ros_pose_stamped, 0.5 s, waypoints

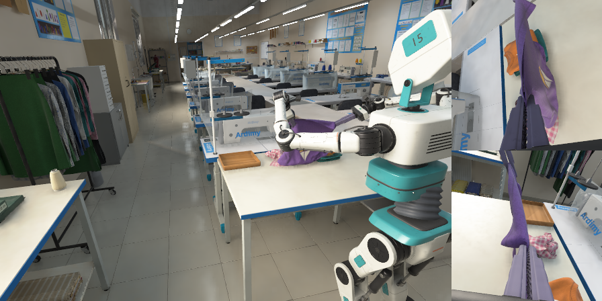R 595 -134 293, 39 80 -46, 92 -37 13, 3. L 632 165 324, 35 -60 -72, -85 12 -51, 3. Base. Camera -598 1007 743, 88 -29 -37, -33 -94 -5
right_pose: {position: {x: 0.5952, y: -0.1344, z: 0.2934}, orientation: {x: -0.689, y: -0.507, z: -0.459, w: 0.241}}
right_gripper: {position: 0.0033}
left_pose: {position: {x: 0.6320, y: 0.1651, z: 0.3236}, orientation: {x: 0.552, y: -0.747, z: 0.370, w: 0.039}}
left_gripper: {position: 0.0027}
base: {forward: 0.0000, left: 0.0000, turn_left: 0.000}

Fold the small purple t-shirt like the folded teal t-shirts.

right_pose: {position: {x: 0.5515, y: -0.1289, z: 0.2500}, orientation: {x: -0.687, y: -0.531, z: -0.429, w: 0.249}}
right_gripper: {position: 0.0055}
left_pose: {position: {x: 0.5862, y: 0.1713, z: 0.2797}, orientation: {x: 0.569, y: -0.747, z: 0.339, w: 0.064}}
left_gripper: {position: 0.0011}
base: {forward: 0.0001, left: 0.0000, turn_left: 0.000}
